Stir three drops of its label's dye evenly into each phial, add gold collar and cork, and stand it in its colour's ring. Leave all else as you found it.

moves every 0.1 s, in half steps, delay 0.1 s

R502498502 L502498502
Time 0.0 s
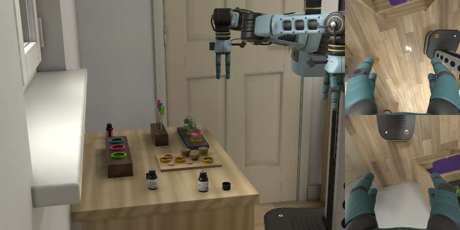C515 R549589731500600500489500401111t519434631i519566631m481566631r481434631e572543804 L616586593500600500511500599112t519566631i519434631m481434631r481566631e568537652

hold
L502492496498504498500
L503484486493508493500
L502472476489516487500e494520503
R502500502 L498458464486522481500e492528503
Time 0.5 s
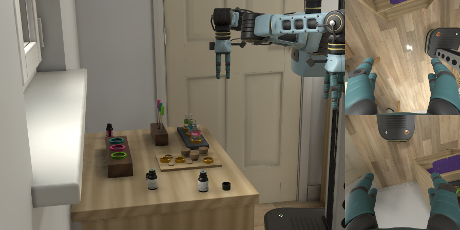C515 R549588731500600500489500401111t519434631i519566631m481566631r481434631e572543804 L616584591504600497515502599112t519566631i519434631m481434631r481566631e567538652

L491444455483530474500e492540501
L482432445481538466500e490544505
L472420442478548458500e490556505
L456410440477556450500e492558505
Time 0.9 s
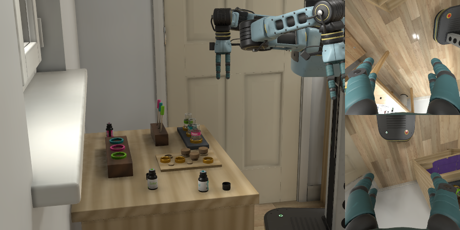C515 R548589731500600500489500401111t519434631i519566631m481566631r481434631e572543804 L614573582520597484536508593112t519566631i519434631m481434631r481566631e566545652

L436404442478562440500e495570507
L412406446481568430500e497576506
L383414455488574419500e501586510
L356430466495580406500e509594507
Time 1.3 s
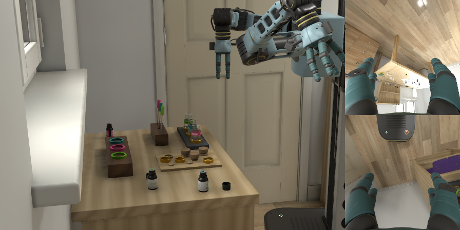C515 R549589731500600500489500401111t519434631i519566631m481566631r481434631e572543804 L601556571545581461570495571112t519566631i519434631m481434631r481566631e565558653

L329458483501582391500e517604506
L311496499508582379500e525610508
L303542516516576362500e535614509
L326570533524560335500e549614503
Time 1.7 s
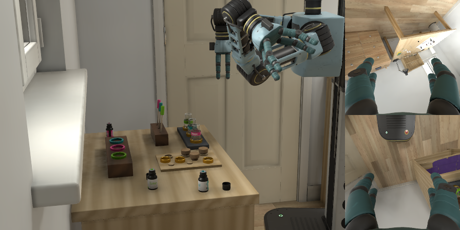C515 R548589731500600500489500401111t519434631i519566631m481566631r481434631e572543804 L574551569563549440577448538112t519566631i519434631m481434631r481566631e567571654

L384544546522526313500e554598495
L447480554510486316500e549570485
L480416566491454334500e538540480
L478386585479432351500e528520475
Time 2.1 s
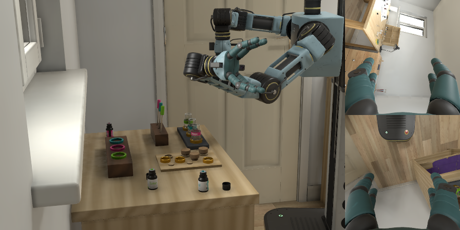C515 R548589731500600500489500401111t519434631i519566631m481566631r481434631e572543804 L555551577572472437482404522112t519566631i519434631m481434631r481566631e577589653

L450388605468418362500e526512475
L418412623459404369500e523508474
L387442638447394377500e529510469
L349468654429382374500e546512455
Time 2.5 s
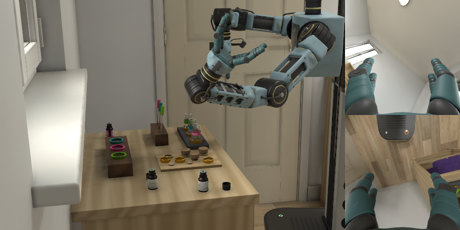C515 R548589731500600500489500401111t519434631i519566631m481566631r481434631e572543804 L546535594552418475418444512112t519566631i519434631m481434631r481566631e580591650

L314496667406368369500e574518436
L299536677389362376500e597512420
L307594682371366394500e610502413
L335660681355376418500e612486414
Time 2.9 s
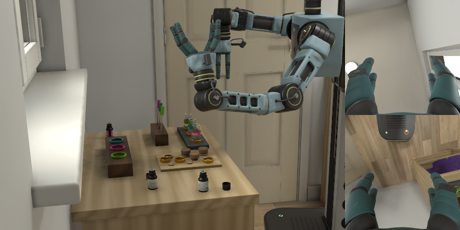C515 R549588731500600500489500401111t519434631i519566631m481566631r481434631e572543804 L512534623476410536412504453112t519566631i519434631m481434631r481566631e591594641

L377712673343390439500e604470419
L421714655351412457500e585452427
L446636626402438464500e544436439
L449516590484456461500e496428456
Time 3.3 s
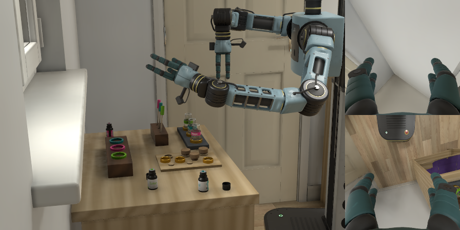C515 R549589731500600500489500401111t519434631i519566631m481566631r481434631e572543804 L488570654419476553456466417112t519566631i519434631m481434631r481566631e610589626

L443428556556468452500
L447404535595474440500
L465424528603478429500e452424487
L487458531599480422500e463426488
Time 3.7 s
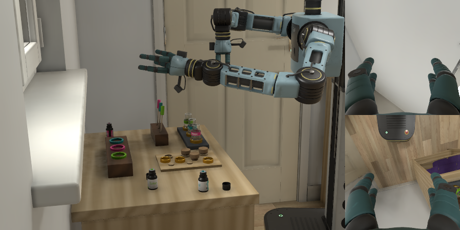C515 R548589732500600500489500401111t519434631i519566631m481566631r481434631e572543804 L479560661407485533466506406112t519566631i519434631m481434631r481566631e605580623

L512496539588484413500e473428489
L537528547577486406500e483430488
L563548548565488403500e491436489
L587560548553488402500e499438488
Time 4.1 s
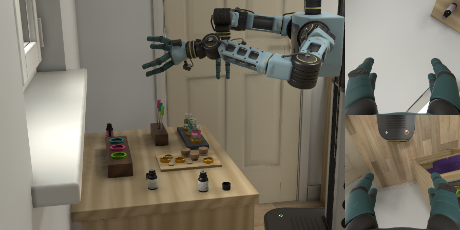C515 R548589731500600500489500401111t519434631i519566631m481566631r481434631e572543804 L480561667405520523495564423112t519566631i519434631m481434631r481566631e600568621

L602564536535490406500e505450489
L597560508512488416500e499454494
L573548467484488437500e500464496
L543534423458490458500e496472498
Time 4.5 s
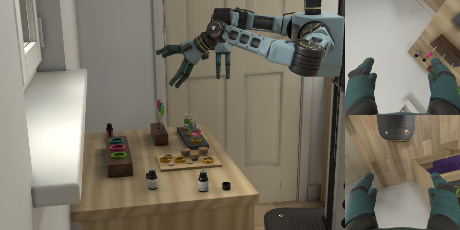C515 R549589731500600500489500401111t519434631i519566631m481566631r481434631e572543804 L498574670427565521540566437112t519566631i519434631m481434631r481566631e601557618

L517520392441492474500e492478501
L506508377434492480500e488484503
L504498379436492484500e490484503
Re500498496 L507490389442492484500e492484503
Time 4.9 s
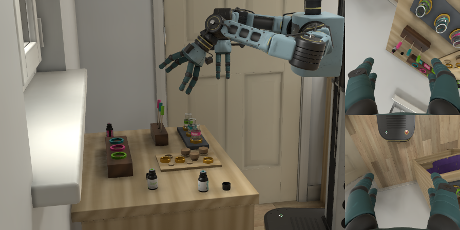C515 R548589731500600500489500401111t519434631i519566631m481566631r481434631e572543804 L501578652436577497551539423112t519566631i519434631m481434631r481566631e601554618

L508486401450492485500e492486505
L512484414458492486500e494490505
L511484431465492489500e494492505
L511486447473494491500e496492502
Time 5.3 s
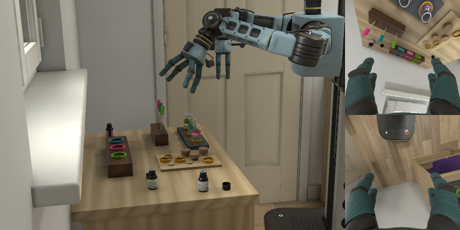C515 R548589731500600500489500401111t519434631i519566631m481566631r481434631e572542804 L503576634445578470557509418112t519566631i519434631m481434631r481566631e600551618

L508488463481496494500e496494502
L506490479488498497500e496496502
L503494492494498499500
hold
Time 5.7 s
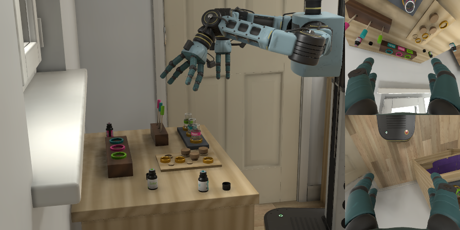C515 R548589731500600500489500401111t519434631i519566631m481566631r481434631e572542804 L504575628448577463559500419112t519566631i519434631m481434631r481566631e600550618

hold
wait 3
L504496504
hold
hold
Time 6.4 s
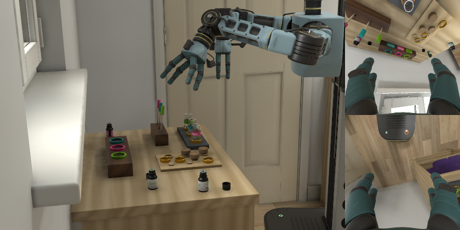C515 R548589731500600500489500401111t519434631i519566631m481566631r481434631e572542804 L504575628448577462559500419112t519566631i519434631m481434631r481566631e600550618

hold
hold
B502503502
B506511506
B512521510
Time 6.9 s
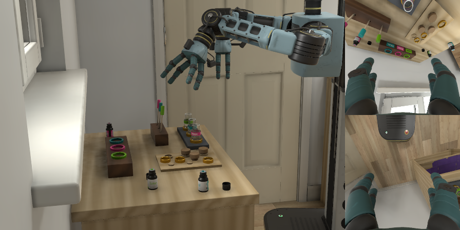C515 R548588730500600500490500401111t519434631i519566631m481566631r481434631e571542801 L504574627448576462559500420112t519566631i519434631m481434631r481566631e600550616

B518530515
B523539520
B527546524
B530552527
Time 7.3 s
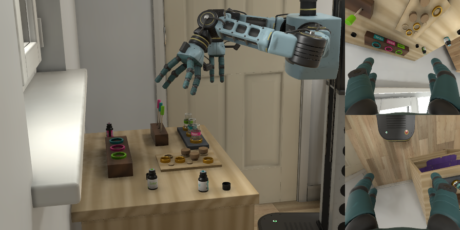C515 R539589713500600500494500400111t519434631i519566631m481566631r481434631e561543789 L500574607450577459563500422112t519566631i519434631m481434631r481566631e597550605

B532556529
B533558530
B533558530
B533557530
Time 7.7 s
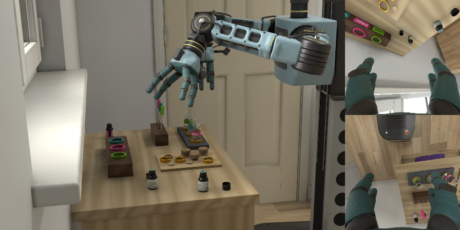C515 R524589675500600500504500400111t519434631i519566631m481566631r481434631e537542751 L495575567454577455570500429112t519566631i519434631m481434631r481566631e592550572

B531554528
B528549525
B525543522
B521535519
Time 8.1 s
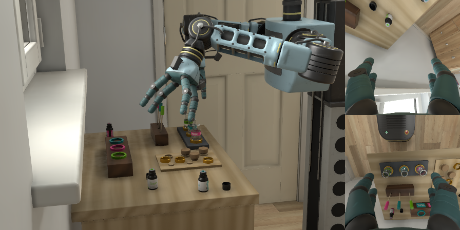C515 R515589646500600501512501401111t519434631i519566631m481566631r481434631e522542722 L495575535458577452576500435112t519566631i519434631m481434631r481566631e591550548

B516526514
B510516508
B504507503
L503494508
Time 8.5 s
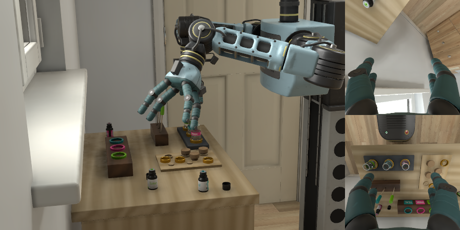C515 R512589634500600501515501401111t519434631i519566631m481566631r481434631e517542711 L495575523459577451577500437112t519566631i519434631m481434631r481566631e591550539

hold
hold
hold
hold
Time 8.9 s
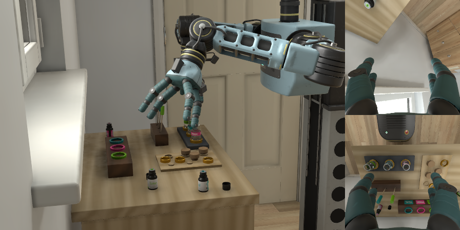C515 R513588635500600500515500401111t519434631i519566631m481566631r481434631e517542711 L495574524459577450577500437112t519566631i519434631m481434631r481566631e591550539

L502498502
hold
hold
hold
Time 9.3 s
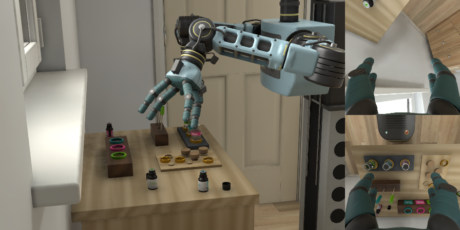C515 R513589635500600500515500401111t519434631i519566631m481566631r481434631e517542711 L495574524459577450577500437112t519566631i519434631m481434631r481566631e591550539

hold
R494496523 L513512509498510500500t500494500i500506500m500506500r500494500
R485494550500502502500 L526528516498520502500t500488500i500512500m500512500r500488500
R471490589498502504500 L543548526496540504500t500488500i500512500m500512500r500488500
R460486619499504508500 L555560531496556504500t500489500i500511500m500511500r500489500
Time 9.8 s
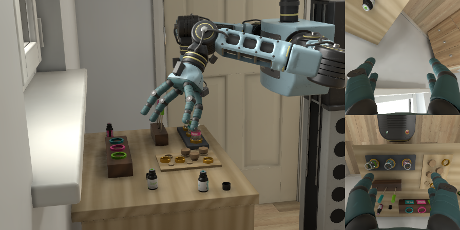C515 R511588640499600500514500401111t519434631i519566631m481566631r481434631e516543718 L497577525455576453573500431100t519558631i519442632m481442632r481559631e598551538

R452482639499504510500e505500630 L560564534497570506500t500489500i500511500m500511500r500489500
R449482650499506510500e517496635 L559566532497578506500t500489500i500511500m500511500r500489500
R447482654499506512500e530498636 L557564530499582508500t500489500i500511500m500511500r500489500
R445484656499506512500e541502633 L555564529499582508500t500489500i500511500m500511500r500489500
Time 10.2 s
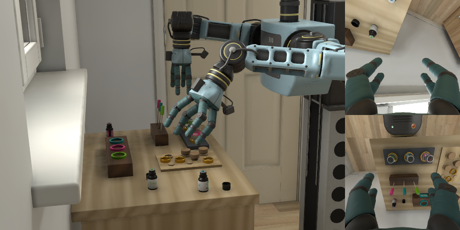C515 R502585663494600499512499401111t519434631i519566631m481566631r481434631e519543741 L506589531438573473539500408074t519544631i519454631m481454631r481546631e619551540

R445482656501506512500e551502624 L555564529499580510500t500489500i500511500m500511500r500489500
R445482654501506512500 L555564527499578510500t500490500i500511500m500511500r500489500
R448484646501506510500 L553562525501572510500t500495500i500505500m500505500r500495500
R453486633501504510500 L551558523503562508500t500496500i500505500m500505500r500495500
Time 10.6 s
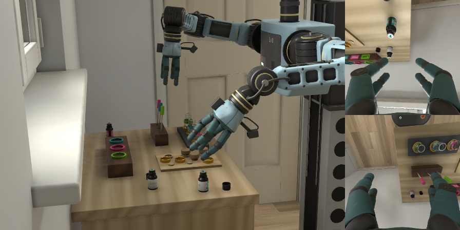C515 R494583686487599498509499400111t519434631i519566631m481566631r481434631e525543758 L514599536429570501499500400052t519533631i519465632m481465632r481535632e629551544

R464488606 L542550522503548508500t500496499i500506499m500506499r500494499
R474490579 L534540519501536506500t500486496i500520495m500520495r500480495
R484494546502502502500 L521524514t500500499i500502500m500502500r500498500
L511512507500510500500t500504501
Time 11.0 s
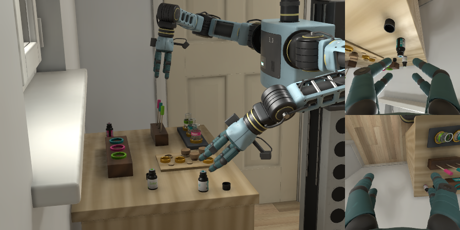C515 R487581705483599498507499400111t519434631i519566631m481566631r481434631e534545770 L522608540430567524468500405036t519525630i519473631m481473631r481527631e633554545

L504502504t500507502
hold
hold
hold
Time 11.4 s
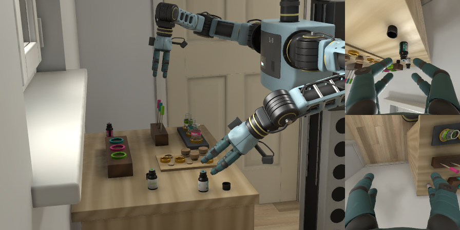C515 R486580707483599499506500400111t519434631i519566631m481566631r481434631e535545771 L523609541431567527464500407042t519529631i519471631m481471631r481529631e633554546

hold
hold
R504498504 L502500500
hold
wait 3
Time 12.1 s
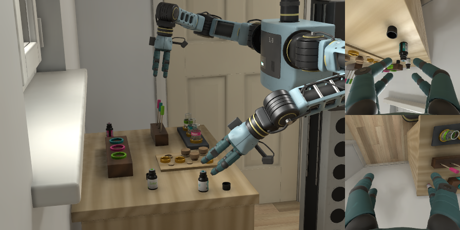C515 R486580708483599499506500400111t519434631i519566631m481566631r481434631e535545771 L523610541431567527464500407042t519529631i519471631m481471631r481529631e633554546

L488514503
L477530506
L467544509
L463548512
L467544513
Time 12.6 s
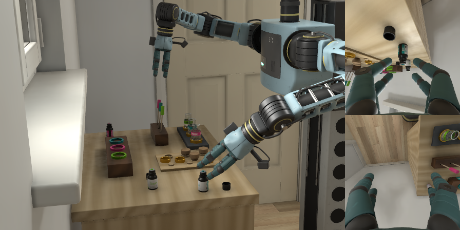C515 R486580708483599499506500400111t519434631i519566631m481566631r481434631e535545771 L519615542431567527464500407042t519529631i519471631m481471631r481529631e627555543

L473538513
L485524510498500500500
L492510505
hold
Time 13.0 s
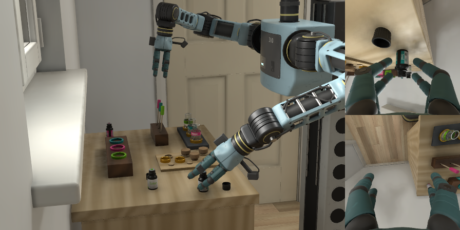C515 R486580708483599499506500400111t519434631i519566631m481566631r481434631e535545771 L514621543431567527463500407042t519529631i519471631m481471631r481529631e622555541

hold
hold
Lt500489500i500511500
hold
hold
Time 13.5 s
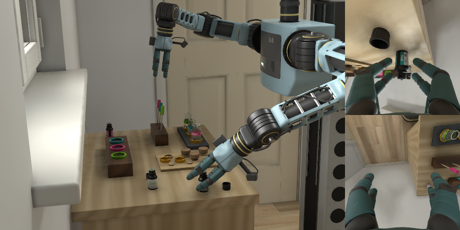C515 R486580708483599499506500400111t519434631i519566631m481566631r481434631e535545771 L514621543431567527463500407033t519524631i519475632m481471631r481529631e622555541

Lt500497500
Lt500498500i500504499
Lt500496499i500506498
Lt500495499i500507498
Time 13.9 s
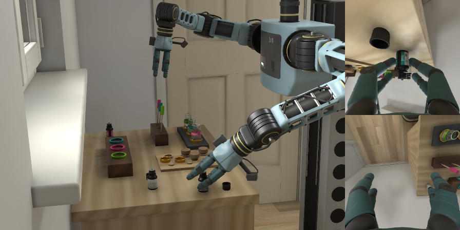C515 R486580708483599499506500400111t519434631i519566631m481566631r481434631e535545771 L514621543431567527463500407024t519519632i519480632m481471631r481529631e622555541

Lt500494498i500509497
Li500510497
Li500511496
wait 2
L503478506504498500500
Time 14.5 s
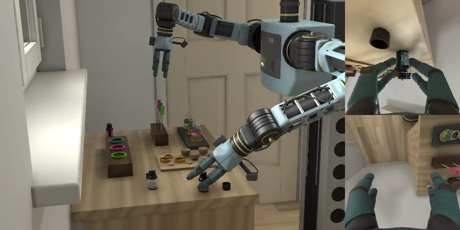C515 R486580708483599499506500400111t519434631i519566631m481566631r481434631e535545771 L514621543431567527463500407022t519519631i519481631m481471631r481529631e622555541

L501456514512496497500
L502436544525490489500
L502428580540486482500e513498505
L501430610554480473500
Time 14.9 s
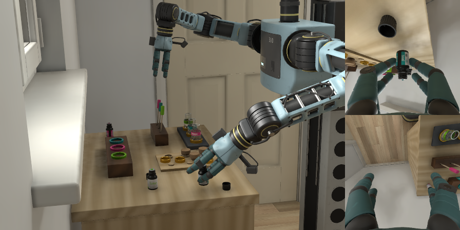C515 R486580708483599499506500400111t519434631i519566631m481566631r481434631e535545771 L514616546432567529466507406022t519519631i519481631m481471631r481529631e624555542

L499432629563478466500
L499442631566474459500
L501448629566474453500
L502458624563474447500
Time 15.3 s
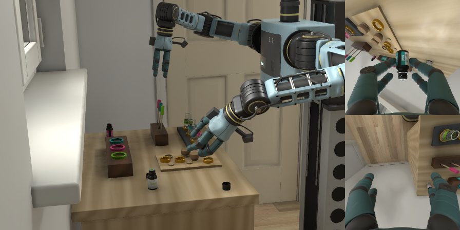C515 R486580708483599499506500400111t519434631i519566631m481566631r481434631e535545771 L514603569440566545487547413022t519519631i519481631m481471631r481529631e622553541

L500466621561476444500
L500476619556476440500
L500482617554476436500
L500490617548474433500
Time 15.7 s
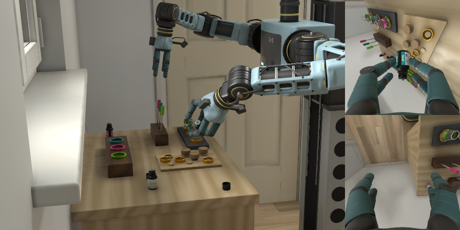C515 R486580708483599499506500400111t519434631i519566631m481566631r481434631e535545771 L514598587453566559515572432022t519519631i519481631m481471631r481529631e615553539

L500494617543474429500
L500496619537476426500
L502498618533476424500
L500500623528476423500e389502513
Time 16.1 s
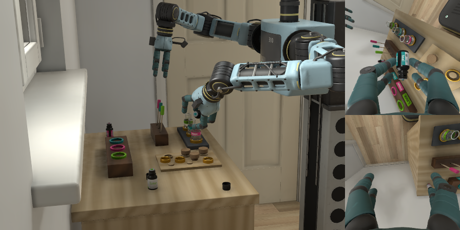C515 R486580708483599499506500400111t519434631i519566631m481566631r481434631e535545771 L514597610473564571559570459022t519519631i519481631m481471631r481529631e596554538

L501504627522476421500e384498522
L499516633516476420500e373498535
L500528637512476420500e368504549
L499542631507478427500e377506556
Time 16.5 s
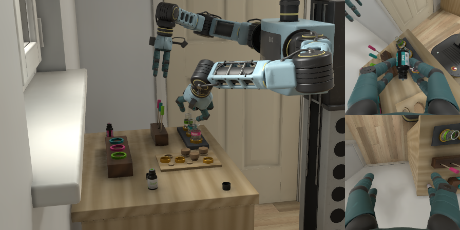C515 R486580708483599499506500400111t519434631i519566631m481566631r481434631e535545771 L514599632493563577590538477022t519519631i519481631m481471631r481529631e575554543

L502548618502482438500e390510563
L501546592500486456500e415514557
L503538568499490472500e442514544
L502524536499494486500e468508525
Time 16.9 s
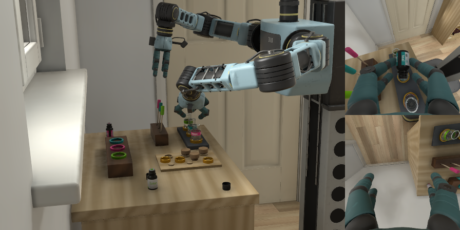C515 R486580708483599499506500400111t519434631i519566631m481566631r481434631e535545771 L514605650507562578599507486022t519519631i519481631m481471631r481529631e561556551

L502510516
hold
hold
hold
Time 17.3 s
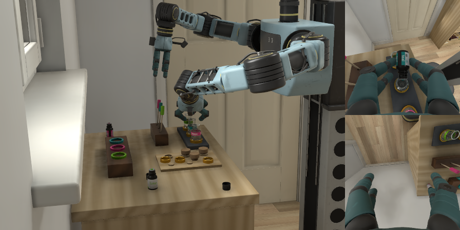C515 R486580708483599499506500400111t519434631i519566631m481566631r481434631e535545771 L514609655509562578599500489022t519519631i519481631m481471631r481529631e557556554

hold
hold
L502500498
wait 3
L502498498518500498500
L500500496534500495500
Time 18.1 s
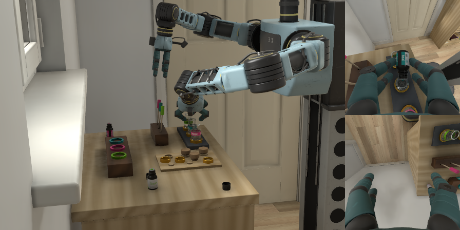C515 R486580708483599499506500400111t519434631i519566631m481566631r481434631e535545771 L514609654508562578599500489022t519519631i519481631m481471631r481529631e558557554

L500500496546500493500
L500502496548500495500
L502502498550500495500e530586503
L502502498548500495500e533590509
